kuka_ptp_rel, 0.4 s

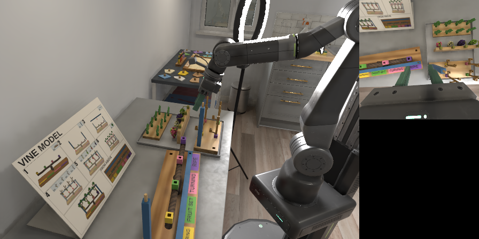R joints 36 7 96 2 57 -4, 363 -293 280, 29 -18 -94, -54 -84 -1, 46. Torso joints 408. Base. Camera 742 434 692, -34 -79 -51, -93 37 4

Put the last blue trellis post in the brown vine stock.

PTP_REL {A1 10.87, A2 2.95, A3 0.34, A4 4.44, A5 -2.97, A6 -12.31}
